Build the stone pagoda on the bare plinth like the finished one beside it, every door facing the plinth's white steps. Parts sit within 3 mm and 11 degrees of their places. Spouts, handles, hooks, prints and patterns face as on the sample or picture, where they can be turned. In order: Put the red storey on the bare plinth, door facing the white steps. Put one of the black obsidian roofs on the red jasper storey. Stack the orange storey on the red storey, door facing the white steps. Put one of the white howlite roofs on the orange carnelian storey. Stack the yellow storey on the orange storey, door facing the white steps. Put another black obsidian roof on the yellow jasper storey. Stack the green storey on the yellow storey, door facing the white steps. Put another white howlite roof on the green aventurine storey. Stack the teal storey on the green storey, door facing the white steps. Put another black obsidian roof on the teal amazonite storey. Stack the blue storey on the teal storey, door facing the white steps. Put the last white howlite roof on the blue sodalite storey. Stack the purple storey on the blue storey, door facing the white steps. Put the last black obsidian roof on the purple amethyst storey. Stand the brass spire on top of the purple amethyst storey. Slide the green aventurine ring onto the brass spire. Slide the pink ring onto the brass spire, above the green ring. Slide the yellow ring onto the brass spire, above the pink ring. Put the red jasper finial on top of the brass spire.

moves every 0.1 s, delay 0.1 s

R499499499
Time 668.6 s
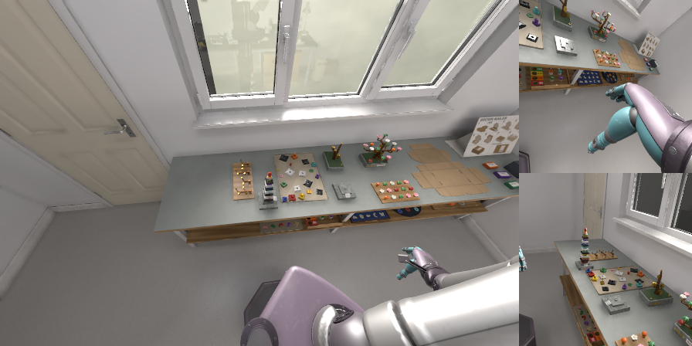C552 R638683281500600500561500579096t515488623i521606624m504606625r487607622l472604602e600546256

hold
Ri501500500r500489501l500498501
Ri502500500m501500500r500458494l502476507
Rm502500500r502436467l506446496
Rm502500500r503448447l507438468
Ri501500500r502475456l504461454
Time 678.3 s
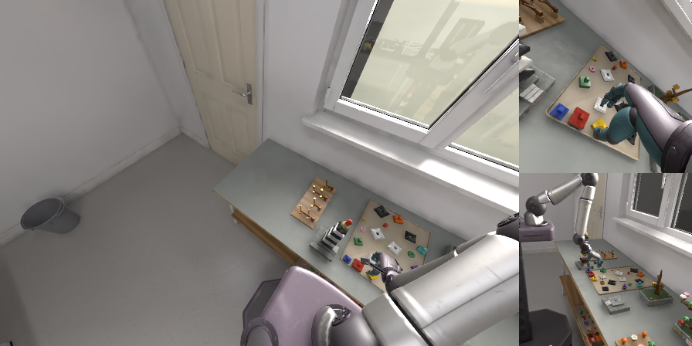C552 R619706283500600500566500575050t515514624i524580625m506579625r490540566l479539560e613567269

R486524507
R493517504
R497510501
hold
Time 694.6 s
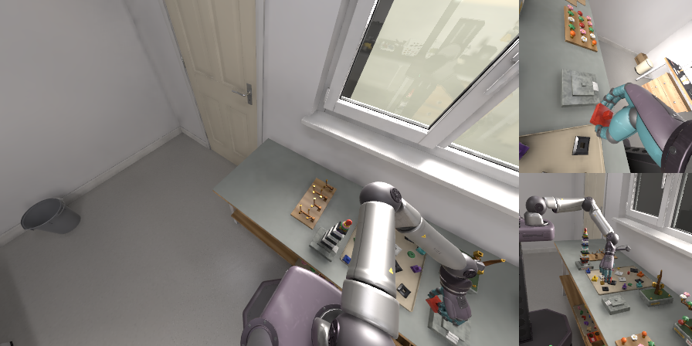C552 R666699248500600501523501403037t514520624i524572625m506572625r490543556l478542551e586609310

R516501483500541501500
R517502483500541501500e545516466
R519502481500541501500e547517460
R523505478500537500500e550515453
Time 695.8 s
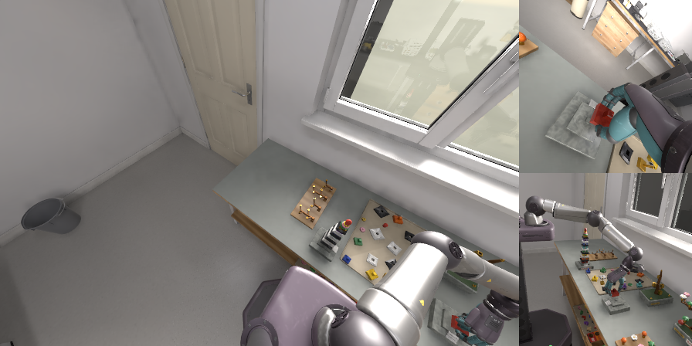C552 R683707232500600501440501420037t514520624i524572625m506572625r490543556l478542551e619624279

hold
hold
hold
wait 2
R499498500
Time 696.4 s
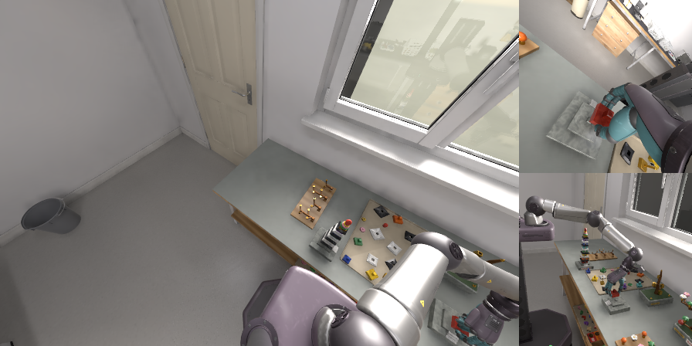C552 R684707232500600501440501420037t516520624i524572625m506572625r490543556l478542551e619624279

hold
Rt500518496
hold
hold
hold
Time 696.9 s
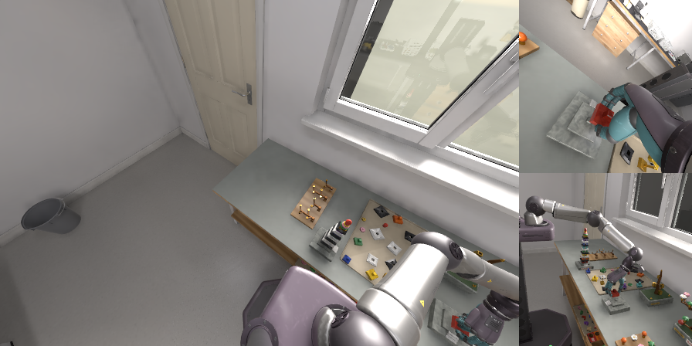C552 R684707232500600501440501420037t515520624i524572625m506572625r490543556l478542551e619624279

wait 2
R503503500
R507508499500501500500
R509515499
R508519499
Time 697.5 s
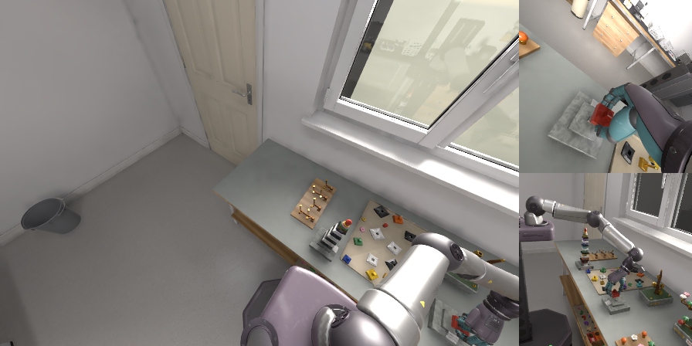C552 R685708232500600501439501420037t515520624i524572625m506572625r490543556l478542551e620626276

R505517499
R502513500
R500507500
R499505500
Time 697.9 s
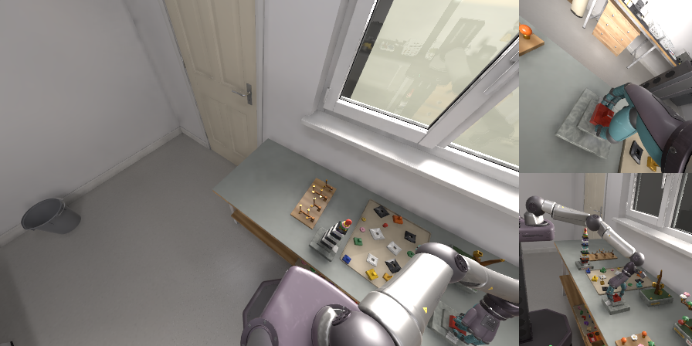C552 R687714232500600501439501421037t515520624i524572625m506572625r490543556l478542551e622629272

R499505500
R499506499
hold
hold
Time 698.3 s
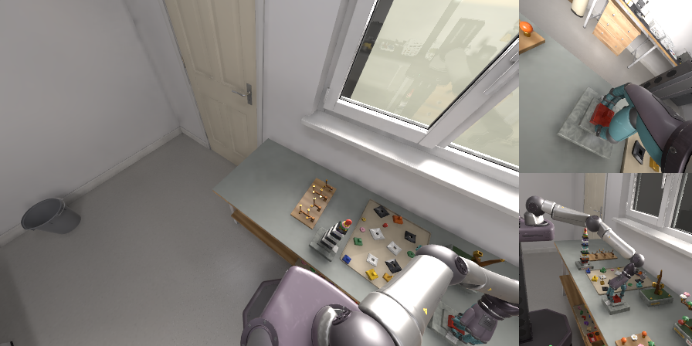C552 R687715232500600501439501421037t515520624i524572625m506572625r490543556l478542551e622629272

hold
Rt501509499i500496500m500496499
Rt501500500i500500501m500499500
Rt500498500i500502500m500502500
Rt500496500i500504500m500504500
Rm500504500
Ri500504500
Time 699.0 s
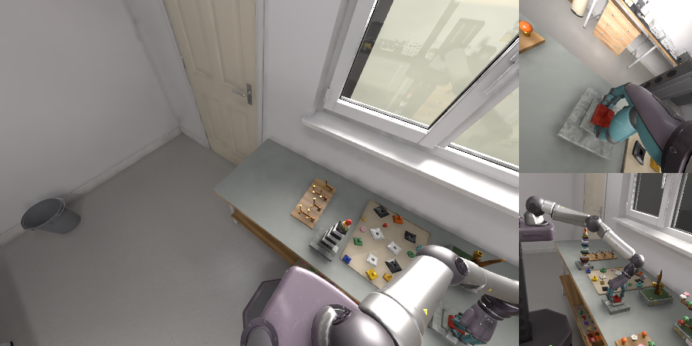C552 R687715232500600501439501421042t515516624i524573625m506574625r490543556l478542551e622630271

R498500500i500505500
Ri500505500
Ri500505500
Ri500504501
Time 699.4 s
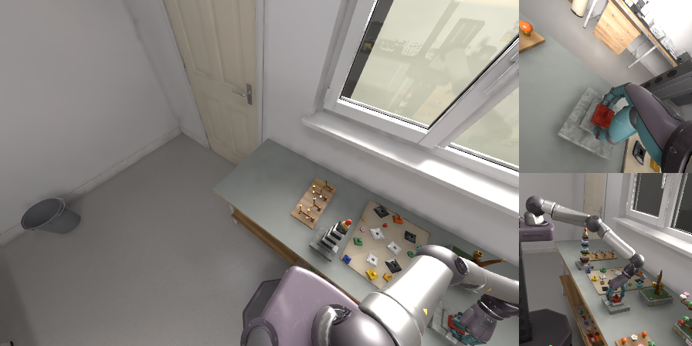C552 R687716232500600501439501421045t515515624i523575624m506576625r490543556l478542551e622630272

Ri500504501
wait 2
R499499499
R499496499
R499491499
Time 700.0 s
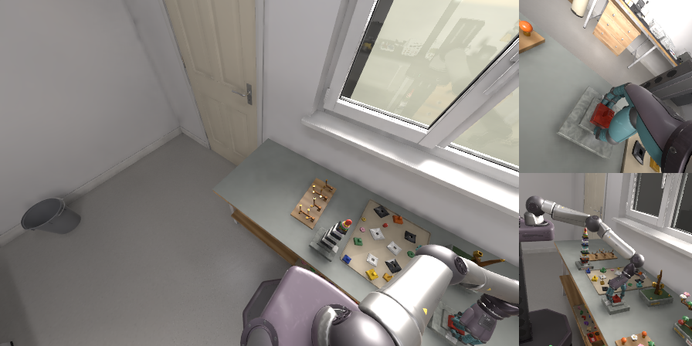C552 R687715232500600501439501421047t515515624i523578625m506576625r490543556l478542551e622630272

R499481500i500501500m500501500
R499469500i500499500m500502500r500500503l500500503
R499463505500497500500t500490500i500508500m500512501r500499504l500499504e493482518
R498464513500493500500r500498507l501498506e487482525
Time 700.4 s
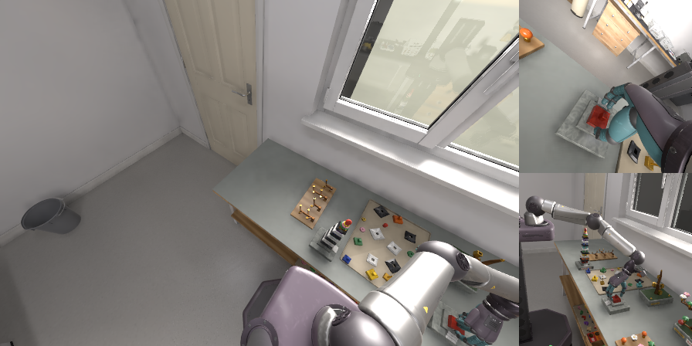C552 R687708232500600501439501420052t515513624i523580625m506580625r490543559l478542553e621625275

R495471528500486500500t500492500i500508500l501498503
R493479543500477500500r500500503l500499502
R492487554500469500500r500500502l500500502
R491493558499463499500r500500502
